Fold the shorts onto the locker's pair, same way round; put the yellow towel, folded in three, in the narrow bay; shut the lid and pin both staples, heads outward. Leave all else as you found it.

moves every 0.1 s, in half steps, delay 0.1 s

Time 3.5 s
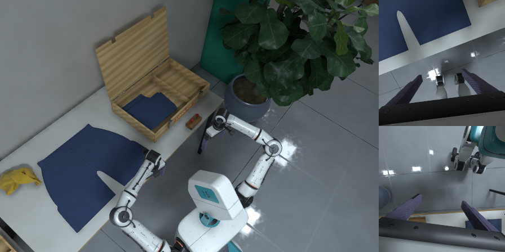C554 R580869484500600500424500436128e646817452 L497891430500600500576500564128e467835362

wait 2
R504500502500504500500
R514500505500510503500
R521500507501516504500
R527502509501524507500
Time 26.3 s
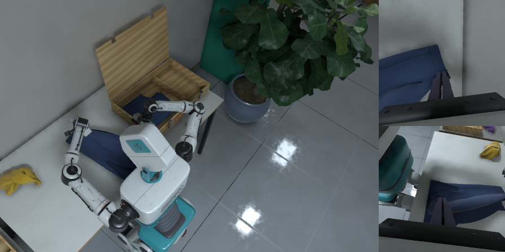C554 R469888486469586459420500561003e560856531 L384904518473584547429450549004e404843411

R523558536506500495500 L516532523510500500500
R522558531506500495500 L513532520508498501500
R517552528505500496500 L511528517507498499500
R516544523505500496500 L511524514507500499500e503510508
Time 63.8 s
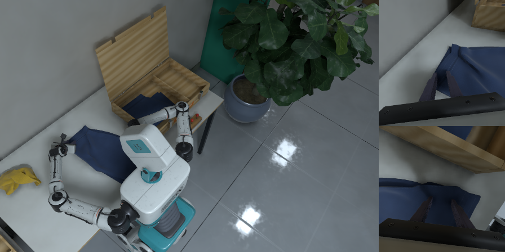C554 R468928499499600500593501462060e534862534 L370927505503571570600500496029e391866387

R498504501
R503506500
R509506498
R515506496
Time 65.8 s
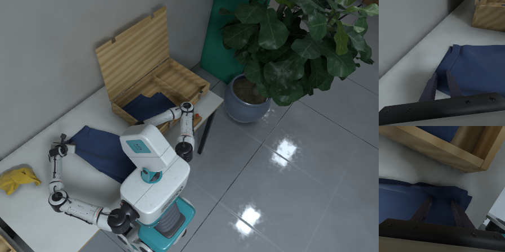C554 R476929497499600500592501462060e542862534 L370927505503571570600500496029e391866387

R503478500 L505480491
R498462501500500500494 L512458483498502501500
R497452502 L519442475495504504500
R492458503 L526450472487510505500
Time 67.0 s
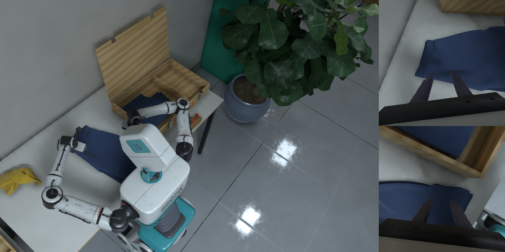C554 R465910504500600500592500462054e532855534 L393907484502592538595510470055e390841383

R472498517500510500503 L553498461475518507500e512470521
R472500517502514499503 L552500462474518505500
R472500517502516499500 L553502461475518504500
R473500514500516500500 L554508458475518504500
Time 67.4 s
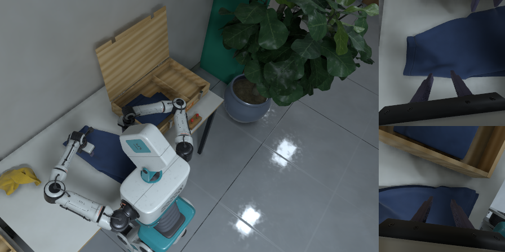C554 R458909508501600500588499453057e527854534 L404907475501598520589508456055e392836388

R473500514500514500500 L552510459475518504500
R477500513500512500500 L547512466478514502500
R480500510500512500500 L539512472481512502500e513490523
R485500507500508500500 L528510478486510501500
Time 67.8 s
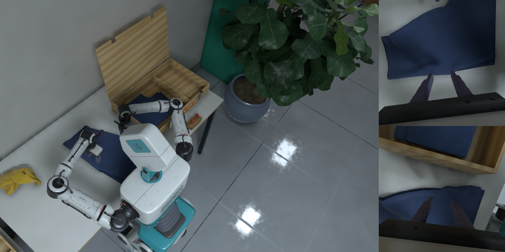C554 R453909511502600499583498444057e523854533 L415910468500600503583502445055e395834393

R491500505500504500500 L517508486490506500500
L509506493
R498500501501502502500
R500500500
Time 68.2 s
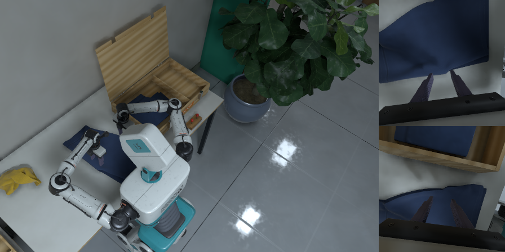C554 R452909511501600499582499442057e522854533 L417911466500600499582500443055e396834395

hold
hold
hold
R500510500 L501510502
R498522501 L502520503
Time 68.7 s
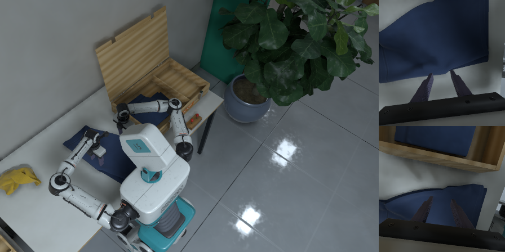C554 R452909511501600500582499442057e522854533 L417911466500600499582500443055e396834395

R498536501 L505532503
R498544501 L507540505
R497546502 L507544505
R497546502501498502500 L507542505503500500500
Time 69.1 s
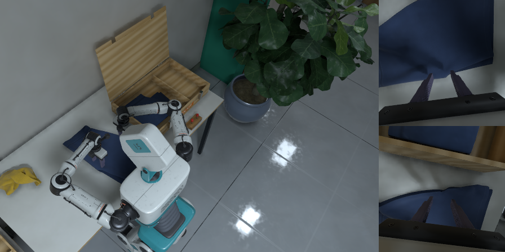C554 R451919512501600500582499442057e522859533 L419920467500600499582499443055e396839397

R497542502e504510499 L507536505e502512506
R498534501 L505532503
R498522501 L502522503
R500516500 L501514502
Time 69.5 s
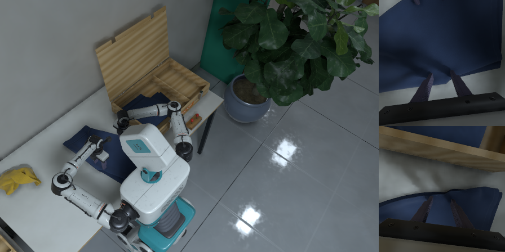C554 R451927512501600500582500443057e523861533 L420927468500600500582500443055e396842399

R500508500 L503508500
hold
R500500500498500501497
R500500500498500501496
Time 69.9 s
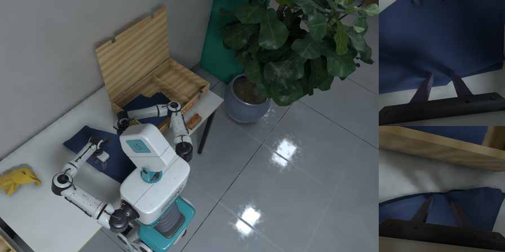C554 R451928512500600500582500443057e523861533 L420928468500600500582500443055e396842399

R500500500500500500508
hold
R500500500500500500503
R500500500
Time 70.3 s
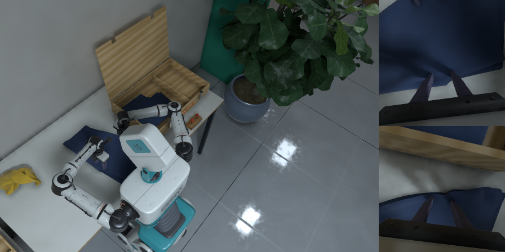C554 R451928512500600500582500443056e523861533 L420928468500600500582500443055e396842399

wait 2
R500502500 L500502500
R500506500 L500504500
R500508500 L500508500
R500508500 L500508500
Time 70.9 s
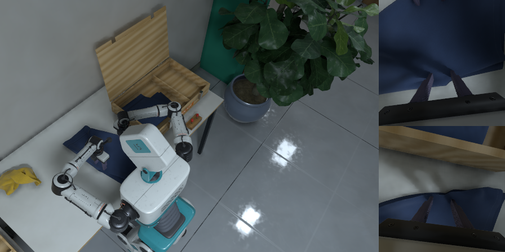C554 R451929512500600500582500443056e523862533 L420928468500600500582500443055e396843399

R500510500 L500508500
R500510500 L500510500
hold
hold
L500510500
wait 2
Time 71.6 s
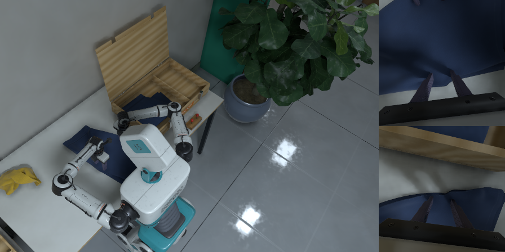C554 R451929512500600500582500443056e523862533 L420929468500600501582501443055e396843399

R500508500500500500490 L500508500499500498490
R500508500500500500490 L500508500499500498490
R500510500499500498490 L500508500500500500490
hold
R500508500500500500490 L499508498499500498490
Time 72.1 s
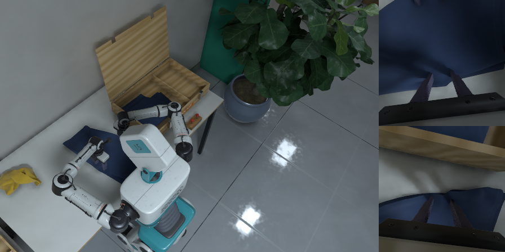C554 R451929512500600500582500443046e523862533 L420929468500600501582501443046e396843399

R500508500500500500490 L499510498499500498490
R500508500500500500490 L499510498500500500490
L500508497498500501490
R501510502500500500490 L500508497497500500490
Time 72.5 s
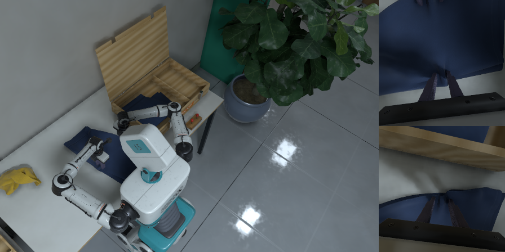C554 R451929512500600500582500443037e523862533 L420929468500600501582501443031e396843399

R501510502499500498490 L500510497499500498490
R500510500499500498490 L500510497499500498490
R500510500500500500490 L500510497497500500491
R501510502500500500490 L500510497497500500493
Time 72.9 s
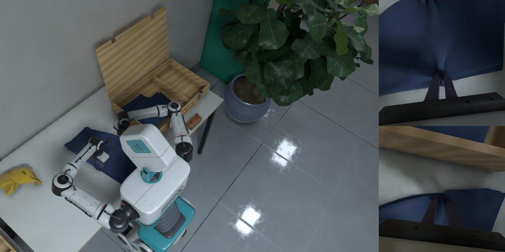C554 R451929512500600500582500443028e523862533 L420929468500600501582501443013e396843399

R501510502500500500490 L500510497499500498494
R501510502500500497491
R501510502500500497491
R501510502500500500491
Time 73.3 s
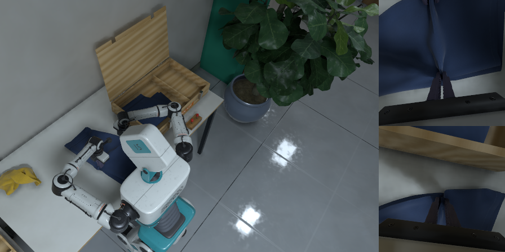C554 R451929512500600500582500443018e523862533 L420929468500600501582501443007e396843399

R501510502500500500493
R501510502499500498494
L500510497
R501510502
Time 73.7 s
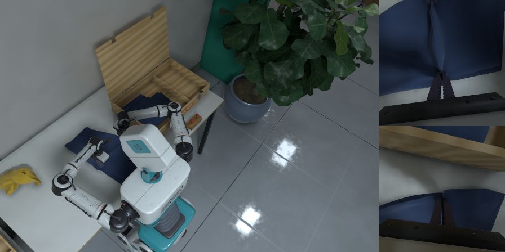C554 R451929512500600500582500443004e523862533 L420929468500600501582501443007e396843399

hold
hold
hold
hold
hold
hold
hold
R501512502
L500512497
R501510502
L500510497
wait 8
R501512502
hold
R501510502
hold
hold
hold
hold
hold
hold
R501512502
hold
R501510502
hold
hold
hold
hold
hold
R501512502
hold
R501510502
L500512497
hold
hold
hold
R501506502 L500506497
R501500502 L500500497
R501492502 L500492497
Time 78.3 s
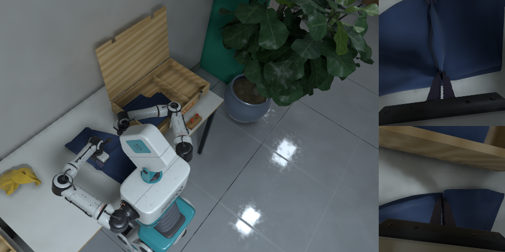C554 R451929512500600499582499443004e523862533 L420929468500600500582500443006e396843399

R501482502502502499500 L500484497
R500478500 L502478499
R500478500 L502478499497502500490
R500480500 L499480498
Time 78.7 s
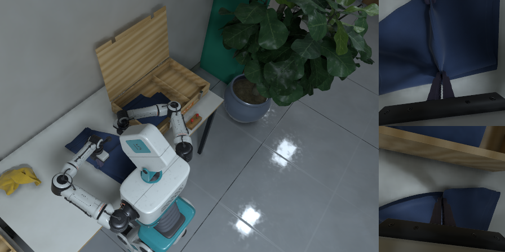C554 R451924512501600500582499443004e522860533 L420924468500600500582500443006e396841398

R500484500 L499484498
R500488500 L499488498
R498492501 L500492500
L500496500
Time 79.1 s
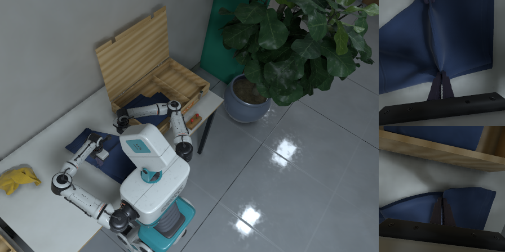C554 R451922512501600500582499443004e522859533 L420922468500600499582499442005e396840398

hold
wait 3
R500506497
R499510496
R496516495
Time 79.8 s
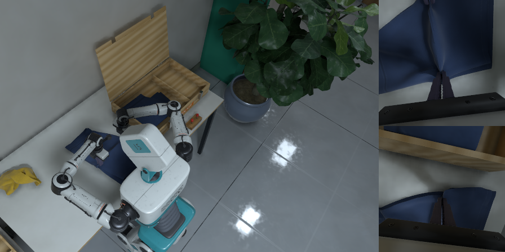C554 R451922511501600500582499443004e522860533 L420921468500600499582499442005e396840398

R495520494
R495520494501500502500
R496516495
R498512494
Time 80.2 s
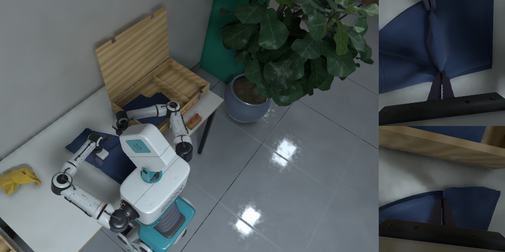C554 R450926510500600500582500443004e521861532 L420921468500600499582499442005e396840398

R498510497
hold
hold
hold
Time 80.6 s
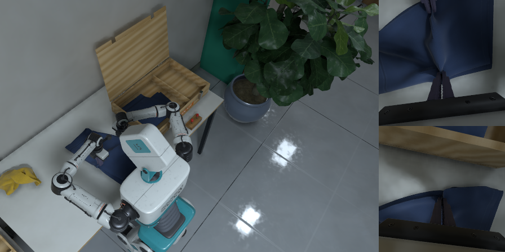C554 R449928510500600500582500443004e521862532 L420921468500600499582499442005e396840398

R500500500500500500540
R500500500500500500540
R500500500500500500540
R500500500500500500540
R500500500500500500540
R500500500500500500528
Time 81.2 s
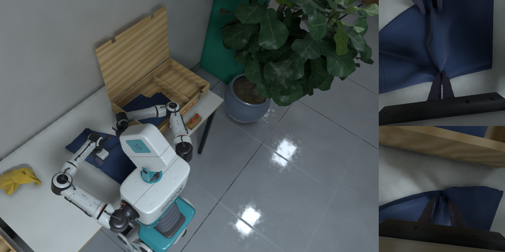C554 R449928510500600500582500443057e521862532 L420921468500600499582499442005e396840398

hold
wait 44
R500498500
R500494500
R500488500
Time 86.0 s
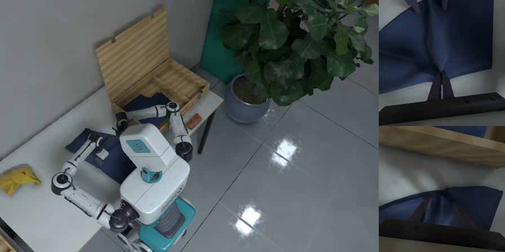C554 R449927510500600500582500443066e521862532 L420921468500600499582499442005e396840398

R500490500
hold
R500498500
hold
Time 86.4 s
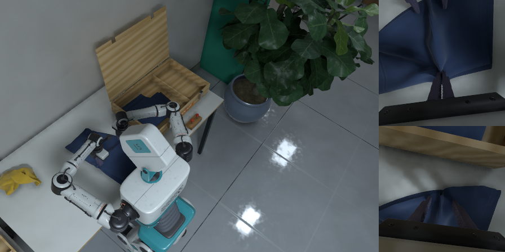C554 R449926510500600500582500443066e521861532 L420921468500600499582499442005e396840398

hold
R503496500497498502500
R504490502491496505500
R505486503483494511500
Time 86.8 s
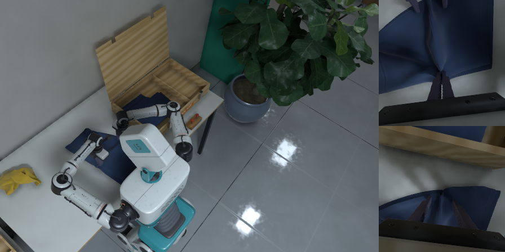C554 R450925510499600499583500444066e522861533 L420921468500600499582499442005e396840398

R508488507478490514500
R508496507475488514500
R505502506475490514500
R504510505479492512500
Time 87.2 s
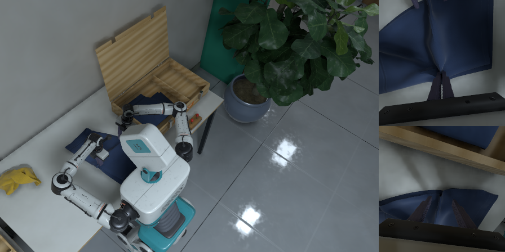C554 R451923511489597479587500451066e533863534 L420921468500600499582499442005e396840398

R504514505485494510500
R502512503489496506500
R501508502494496502500
R500504500497498502500
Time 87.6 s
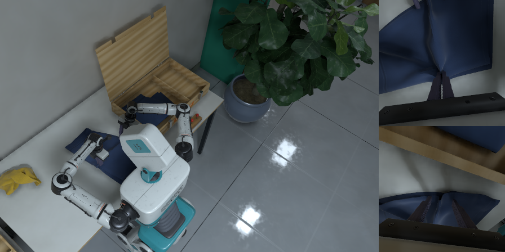C554 R452926512485594470589499454066e537865534 L420921468500600499582499442005e396840398

hold
R500500500
hold
hold
R502506503500500497500
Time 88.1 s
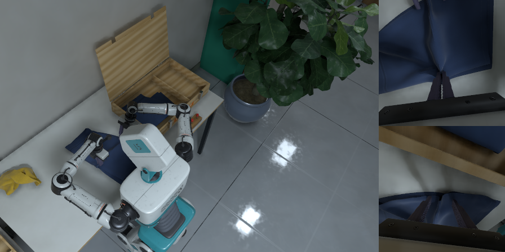C554 R452926512484594469589500454066e537865534 L420921468500600499582499442005e396840398

R503510508498500494500
R502508506
R501502502
hold
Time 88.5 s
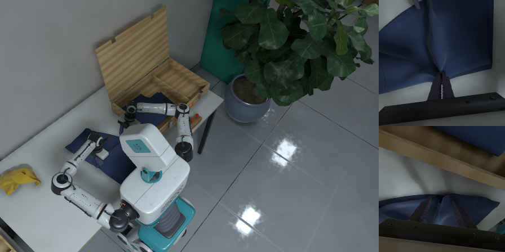C554 R452927513487594468589497455066e536866534 L420921468500600499582499442005e396840398

hold
hold
R500504500
R500510500
R500512500
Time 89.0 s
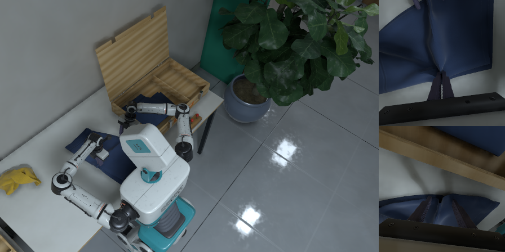C554 R452928513487594468589497454066e536866534 L420921468500600499582499442005e396840398

R500512500
R501512502
R501512502
hold
hold
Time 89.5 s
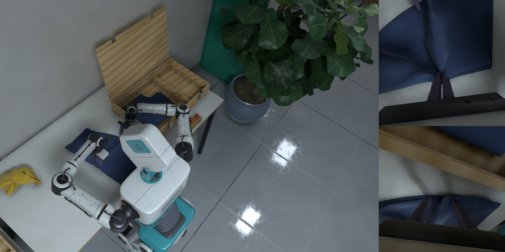C554 R452928513487594468589497454066e536866533 L420921467500600499582499442005e396840398

hold
R501510502502500499497
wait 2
R500510500500500500508
R500510500500500500497
